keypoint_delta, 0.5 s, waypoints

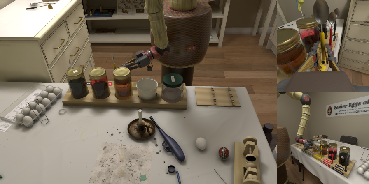R -153 712 1080, -92 32 -23, -24 0 97, 11. Camera 837, -4 63 78, 100 6 0

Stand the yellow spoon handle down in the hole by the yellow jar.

R503511499498499511503499490
